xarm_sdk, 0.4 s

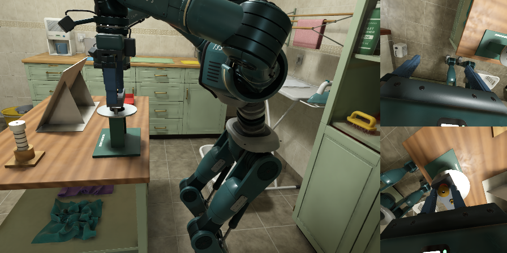R 472 10 239, -1 0 -100, 97 -24 -1, 34. L 422 318 320, 1 0 -100, 0 -100 0, 110. Base. Camera 343 859 469, -16 -90 -40, -99 15 6
right.set_servo_cartesian([471.6, 9.8, 239.1, -179.4, 0.1, 76.1])
right.set_gripper_position(266)
left.set_servo_cartesian([421.7, 318.1, 320.1, -179.9, -0.7, 0.0])
left.set_gripper_position(850)
base.move(0.0, 0.0, 0.0)

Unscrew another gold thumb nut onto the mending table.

right.set_servo_cartesian([471.6, 9.9, 239.3, -179.5, 0.1, 64.2])
right.set_gripper_position(0)
left.set_servo_cartesian([421.6, 318.1, 320.0, -179.9, -0.7, 0.0])
